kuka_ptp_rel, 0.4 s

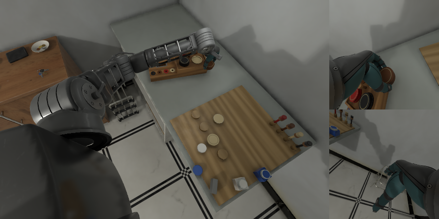R joints -54 54 47 131 58 -57 14, 368 -465 928, 0 0 -100, 100 0 0, 96, tips 15 -12 123, 21 106 124, 4 106 125, -13 107 122. L joints 18 51 -8 92 30 -73 39, 580 522 907, 1 -1 -100, -85 -52 0, 51, tips 15 -13 124, 24 -80 125, 6 -79 125, -11 -44 55. Torso joints 359. Base. Head 72 64. Camera 179 59 1502, 14 42 -90, 95 -31 0

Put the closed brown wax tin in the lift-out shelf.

L: PTP_REL {A1 8.04, A2 -2.06, A3 -0.47, A4 -13.50, A5 -6.96, A6 -2.33, A7 6.15}
L: GRIP(36.9)
